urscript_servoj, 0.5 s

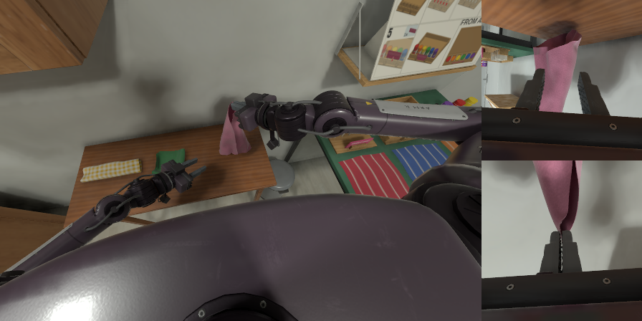R joints 75 69 -89 140 -18 -41 95, 485 -74 1091, 78 45 -43, -50 86 0, 2. L joints -10 62 -33 123 -13 -5 39, 406 94 898, 52 -71 -47, 81 59 0, 40. Torso joints 767. Base. Head -12 63. Camera 116 -12 1458, 44 -9 -89, -20 -98 0
servoj([1.3147, 1.2056, -1.5553, 2.4377, -0.3157, -0.7215, 1.6568]) # right
rq_move(251) # right
servoj([-0.1781, 1.0825, -0.5695, 2.1483, -0.2340, -0.0857, 0.6785]) # left
rq_move(163) # left
set_torso([0.767])
set_base([0.000, 0.000, 0.0000])
set_head([-0.2011, 1.1005])

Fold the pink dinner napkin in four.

servoj([1.3146, 1.2056, -1.5552, 2.4373, -0.3153, -0.7206, 1.6562]) # right
rq_move(247) # right
set_base([0.000, 0.000, -0.0003])
